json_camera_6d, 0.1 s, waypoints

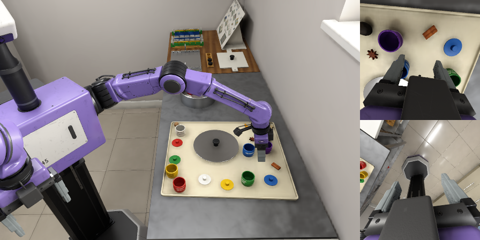R -301 199 548, 6 76 64, -67 50 -54, 94. L 334 131 1035, 21 76 61, -18 64 -74, 68. Base. Camera 857, -6 -76 -64
{"right": {"position": [-0.301, 0.199, 0.548], "rotation": [0.738, 0.402, -0.542, -0.673, 0.504, -0.542], "gripper": 0.094}, "left": {"position": [0.334, 0.131, 1.035], "rotation": [0.961, -0.047, -0.273, -0.179, 0.645, -0.743], "gripper": 0.068}, "base": [0.000, 0.000, 0.000]}

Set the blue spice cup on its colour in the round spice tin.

{"right": {"position": [-0.300, 0.199, 0.549], "rotation": [0.738, 0.402, -0.542, -0.673, 0.504, -0.542], "gripper": 0.094}, "left": {"position": [0.333, 0.131, 1.035], "rotation": [0.963, -0.042, -0.268, -0.180, 0.643, -0.745], "gripper": 0.068}, "base": [0.000, 0.000, 0.000]}
